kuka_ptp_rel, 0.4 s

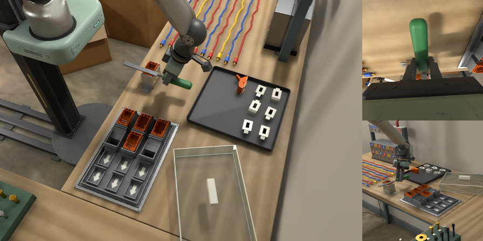R joints 7 43 3 98 -4 59 -2, 503 -45 65, -34 -1 -94, 0 -100 1, 25. Torso joints 575. Base. Camera 774 -690 814, -19 54 -82, 94 35 2

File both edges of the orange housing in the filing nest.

PTP_REL {A1 -0.21, A2 1.82, A3 0.23, A4 -3.80, A5 0.26, A6 0.06, A7 0.02}
GRIP(19.5)
